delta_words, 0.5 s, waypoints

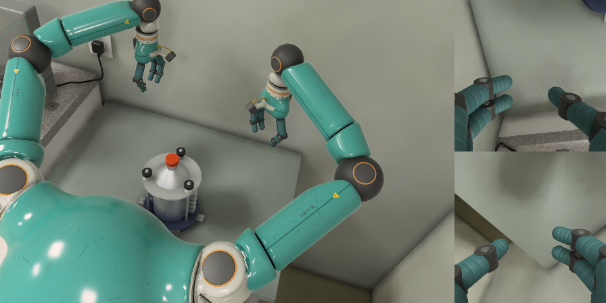R 192 719 721, -1 100 0, -54 0 84, 46, tips 0 -32 145, 12 31 146, -12 31 146. L -143 735 909, 0 100 0, -44 0 -90, 37, tips 0 28 146, 12 -27 146, -12 -26 146. Base. Camera 999, 9 74 67, 99 -12 0

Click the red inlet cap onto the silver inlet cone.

R right 9 up 1 away 3 tipaway 0 close 1t500500500i500500500m500500500 L near 1 tipaway 0 open 1t500500500i500500500m500500500 B500500500
